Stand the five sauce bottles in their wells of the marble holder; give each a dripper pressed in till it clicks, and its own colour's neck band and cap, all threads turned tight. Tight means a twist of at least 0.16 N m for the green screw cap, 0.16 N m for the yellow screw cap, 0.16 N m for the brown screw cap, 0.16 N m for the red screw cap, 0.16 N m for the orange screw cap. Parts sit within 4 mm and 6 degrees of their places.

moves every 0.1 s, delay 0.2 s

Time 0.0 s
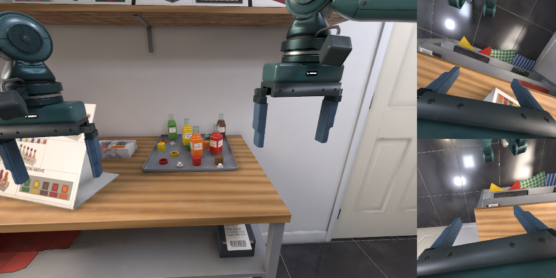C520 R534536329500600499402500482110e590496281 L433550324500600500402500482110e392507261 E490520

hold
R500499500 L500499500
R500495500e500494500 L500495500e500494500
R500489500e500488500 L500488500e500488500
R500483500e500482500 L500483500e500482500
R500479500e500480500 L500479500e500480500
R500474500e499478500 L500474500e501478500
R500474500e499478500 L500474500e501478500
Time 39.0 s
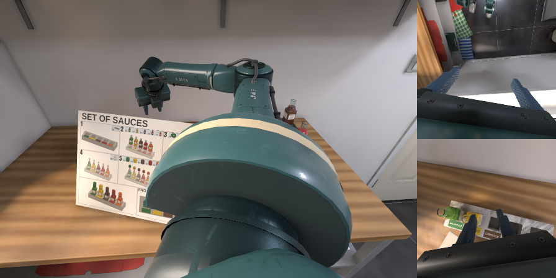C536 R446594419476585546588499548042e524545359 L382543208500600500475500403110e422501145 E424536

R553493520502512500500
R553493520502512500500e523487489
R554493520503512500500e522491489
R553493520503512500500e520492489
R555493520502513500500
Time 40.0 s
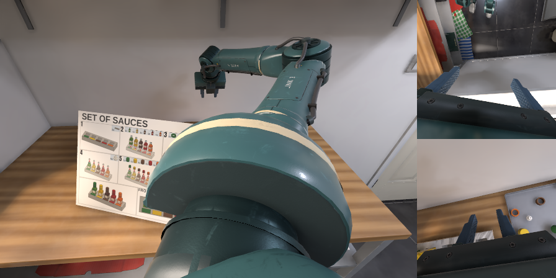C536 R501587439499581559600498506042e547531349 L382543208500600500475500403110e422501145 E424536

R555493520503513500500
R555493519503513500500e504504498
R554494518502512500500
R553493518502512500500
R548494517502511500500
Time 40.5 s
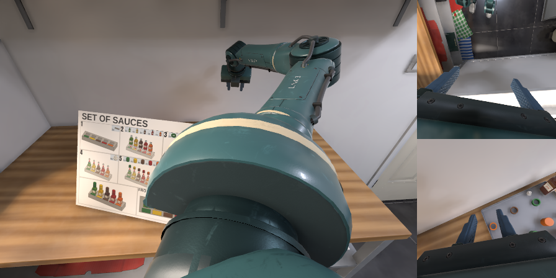C536 R529584450511578561599499483042e550530347 L382543208500600500475500403110e422501145 E424536

R539495514502509500500
R524497509501506500500
R510498503501503500500
hold
R500500500
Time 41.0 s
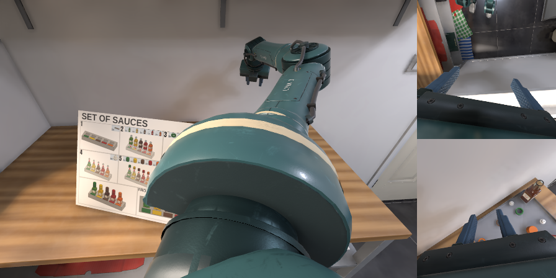C536 R549581456520577560595500468042e548533349 L382543208500600500475500403110e422501145 E424536

hold
hold
hold
B495498500
B483495500
B469490500
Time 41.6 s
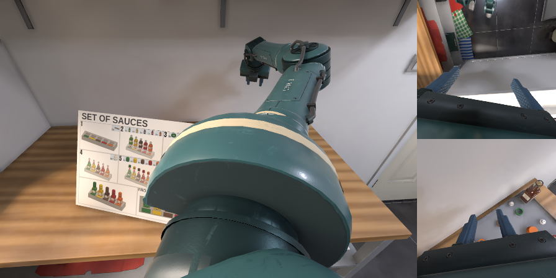C536 R549581456521577561595500468042e548533349 L382543208500600500475500403110e422501145 E424536

B456486500
B447483500
B441482500
B439481500
B442481500
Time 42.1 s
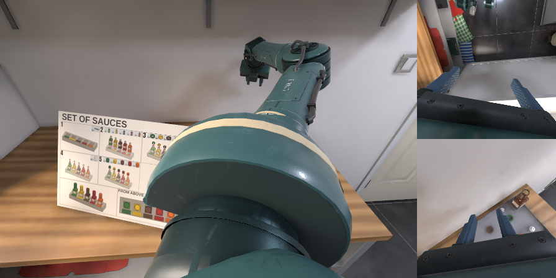C536 R549581456521577561595500468042e548533349 L382543208500600500475500403110e422501145 E424536

B448483500
B458487500
B470491500
B485495500
hold
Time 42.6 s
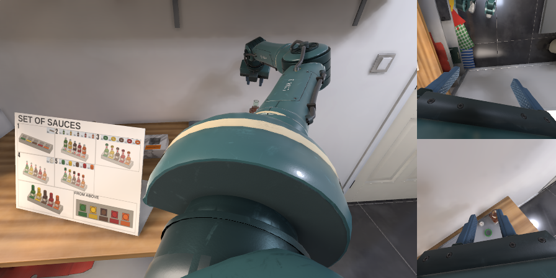C536 R549581456520577561595500468042e547533349 L382543208500600500475500403110e422501145 E424536

hold
hold
hold
hold
hold
